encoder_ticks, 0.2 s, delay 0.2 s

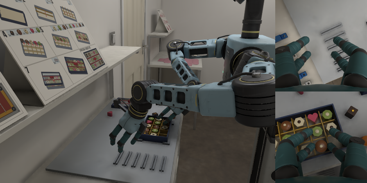R joints 87 11 -118 126 -138 98 48, 367 -45 880, 62 -17 -77, -27 -96 0, 32, tips 19 -24 131, 19 24 131, -19 21 131, -19 -21 131. L joints 108 85 -119 122 -100 56 -76, 461 312 943, 38 -18 -91, -42 -91 1, 48, tips 19 32 131, 19 -32 131, -19 -32 131, -19 32 131. Torso joints 709. Base. Camera 250 999 1364, 22 -92 -32, -97 -23 1
3035,2178,700,3482,475,3166,2596,32,19,-24,131,19,24,131,-19,21,131,-19,-21,131,3280,3021,693,3438,905,2680,1187,48,19,32,131,19,-32,131,-19,-32,131,-19,32,131,709,0,0,2048

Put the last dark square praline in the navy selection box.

3055,2203,727,3502,505,3170,2583,48,19,-32,131,19,32,131,-19,31,131,-19,-31,131,3280,3020,693,3439,905,2680,1187,48,19,32,131,19,-33,131,-19,-31,130,-19,31,131,709,0,0,2048
